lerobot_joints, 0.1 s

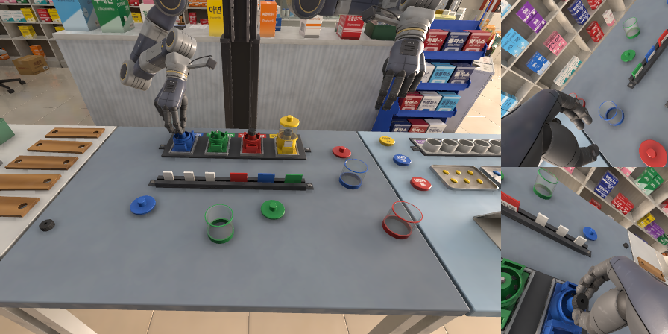R joints 79 34 -114 135 -1 -97 59, 354 -171 77, 1 1 -100, 97 -24 0, 20, tips 14 29 124, 24 64 125, 6 65 125, -10 43 56, -22 42 51. L joints 95 87 -83 106 96 -62 -10, 425 373 202, 0 0 -100, -93 36 0, 29, tips 15 -25 125, 23 -69 126, 6 -69 125, -10 -40 66, -21 -39 60. Torso joints 567. Base. Camera 982 36 445, -77 1 -64, 0 100 2
{"right_j1.pos": 79.4, "right_j2.pos": 33.9, "right_j3.pos": -114.3, "right_j4.pos": 134.6, "right_j5.pos": -0.5, "right_j6.pos": -97.4, "right_j7.pos": 59.3, "right_grip.pos": 21, "right_thumb_x.pos": 13.9, "right_thumb_y.pos": 29.4, "right_thumb_z.pos": 124.2, "right_index_x.pos": 23.6, "right_index_y.pos": 63.8, "right_index_z.pos": 125.0, "right_middle_x.pos": 5.9, "right_middle_y.pos": 64.6, "right_middle_z.pos": 124.9, "right_ring_x.pos": -10.0, "right_ring_y.pos": 43.2, "right_ring_z.pos": 55.9, "right_little_x.pos": -21.8, "right_little_y.pos": 42.0, "right_little_z.pos": 50.5, "left_j1.pos": 94.6, "left_j2.pos": 86.9, "left_j3.pos": -82.5, "left_j4.pos": 106.5, "left_j5.pos": 95.6, "left_j6.pos": -61.6, "left_j7.pos": -10.5, "left_grip.pos": 31, "left_thumb_x.pos": 15.3, "left_thumb_y.pos": -24.8, "left_thumb_z.pos": 124.8, "left_index_x.pos": 23.5, "left_index_y.pos": -69.3, "left_index_z.pos": 125.7, "left_middle_x.pos": 6.2, "left_middle_y.pos": -68.8, "left_middle_z.pos": 125.2, "left_ring_x.pos": -10.1, "left_ring_y.pos": -40.0, "left_ring_z.pos": 66.1, "left_little_x.pos": -21.3, "left_little_y.pos": -38.6, "left_little_z.pos": 59.7, "t1.pos": 566.6, "forward.pos": 0.0, "left.pos": 0.0, "turn_left.pos": 0.0}

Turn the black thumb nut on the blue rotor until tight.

{"right_j1.pos": 80.9, "right_j2.pos": 37.2, "right_j3.pos": -113.9, "right_j4.pos": 135.0, "right_j5.pos": 4.7, "right_j6.pos": -93.1, "right_j7.pos": 54.7, "right_grip.pos": 27, "right_thumb_x.pos": 14.0, "right_thumb_y.pos": 26.4, "right_thumb_z.pos": 124.2, "right_index_x.pos": 23.6, "right_index_y.pos": 67.8, "right_index_z.pos": 124.9, "right_middle_x.pos": 5.9, "right_middle_y.pos": 68.1, "right_middle_z.pos": 124.9, "right_ring_x.pos": -9.9, "right_ring_y.pos": 42.8, "right_ring_z.pos": 55.9, "right_little_x.pos": -21.5, "right_little_y.pos": 42.0, "right_little_z.pos": 50.5, "left_j1.pos": 94.6, "left_j2.pos": 86.9, "left_j3.pos": -82.5, "left_j4.pos": 106.5, "left_j5.pos": 95.6, "left_j6.pos": -61.6, "left_j7.pos": -10.4, "left_grip.pos": 30, "left_thumb_x.pos": 15.5, "left_thumb_y.pos": -24.6, "left_thumb_z.pos": 124.6, "left_index_x.pos": 23.5, "left_index_y.pos": -69.4, "left_index_z.pos": 125.7, "left_middle_x.pos": 6.2, "left_middle_y.pos": -68.4, "left_middle_z.pos": 125.2, "left_ring_x.pos": -10.2, "left_ring_y.pos": -40.1, "left_ring_z.pos": 65.5, "left_little_x.pos": -20.9, "left_little_y.pos": -38.7, "left_little_z.pos": 59.4, "t1.pos": 566.7, "forward.pos": -0.2, "left.pos": 0.1, "turn_left.pos": 0.0}
